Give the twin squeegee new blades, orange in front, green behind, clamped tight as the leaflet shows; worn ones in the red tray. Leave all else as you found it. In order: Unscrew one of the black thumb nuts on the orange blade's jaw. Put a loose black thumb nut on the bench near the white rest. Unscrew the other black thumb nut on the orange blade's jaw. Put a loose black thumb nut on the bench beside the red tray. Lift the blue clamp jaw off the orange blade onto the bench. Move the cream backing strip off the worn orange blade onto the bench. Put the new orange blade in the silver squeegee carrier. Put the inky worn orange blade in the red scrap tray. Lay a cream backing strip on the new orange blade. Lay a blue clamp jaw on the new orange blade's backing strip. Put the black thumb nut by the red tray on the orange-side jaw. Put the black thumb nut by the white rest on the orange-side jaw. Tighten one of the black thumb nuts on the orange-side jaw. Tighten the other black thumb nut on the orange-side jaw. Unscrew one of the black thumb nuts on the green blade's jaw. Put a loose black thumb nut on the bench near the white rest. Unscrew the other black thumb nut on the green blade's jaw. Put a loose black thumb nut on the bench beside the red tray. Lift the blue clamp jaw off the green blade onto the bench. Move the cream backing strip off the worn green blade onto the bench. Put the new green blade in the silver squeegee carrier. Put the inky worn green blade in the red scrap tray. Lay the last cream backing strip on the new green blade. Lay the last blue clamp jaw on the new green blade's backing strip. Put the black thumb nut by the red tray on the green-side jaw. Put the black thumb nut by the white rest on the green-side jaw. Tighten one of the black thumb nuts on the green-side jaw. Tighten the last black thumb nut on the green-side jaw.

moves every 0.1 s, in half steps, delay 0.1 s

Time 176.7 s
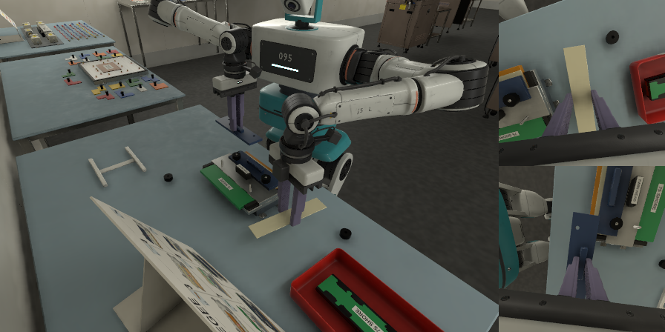C536 R490613461500600500420500440014e434532508 L522623373500600501542501409039e598548382

L389460540500592498500
L391472558502598498500
L403480575502600500500e405492521
L417484589502596502500e419492525
L437490595502582502500e433498523
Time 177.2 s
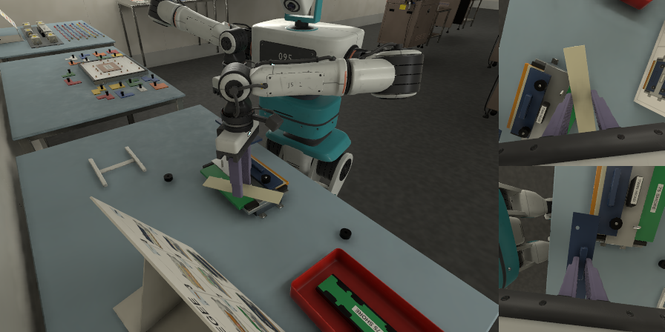C536 R490613460500600500420500440014e434532508 L494614388502600501455502411039e570544386

L453502591504564500500e447504520
L470522565504542500500e462510514
L486542537502524500500
L496546516502512502500
L500538504
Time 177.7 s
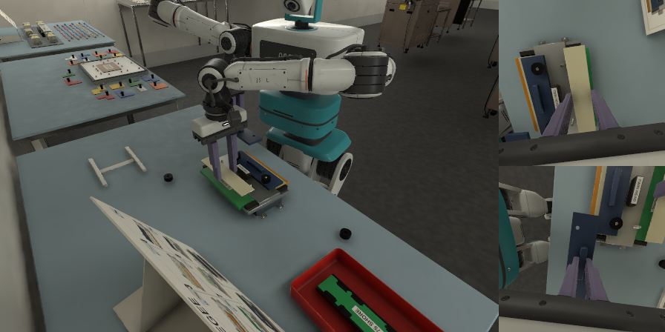C536 R490613460500600500420500440014e434532508 L485620407503600502420504440039e556546391

L502520500500500500500
L500506500
hold
L500500498
hold
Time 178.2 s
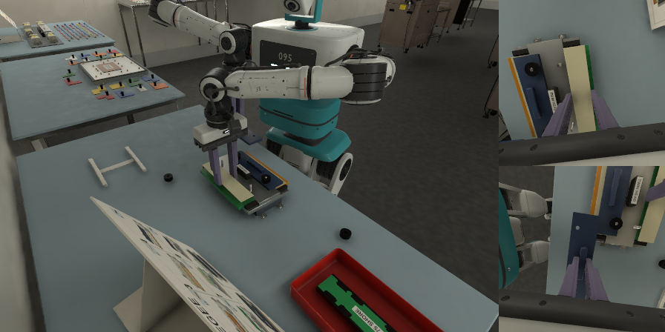C536 R490613460500600500420500440014e434532508 L485624407503600502420503441039e556548390

L500508498
L500514500
L500514500
L500512500500500500510
L500506500500500500507
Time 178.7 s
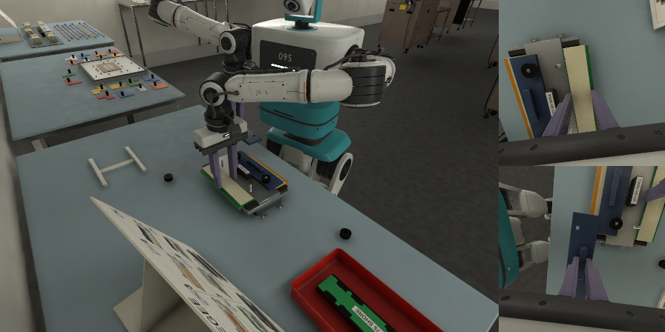C536 R490613460500600500420500440014e434532508 L485626406503600502420503440039e556550390

hold
L502502500
hold
L502502500
L504502502
L507502505
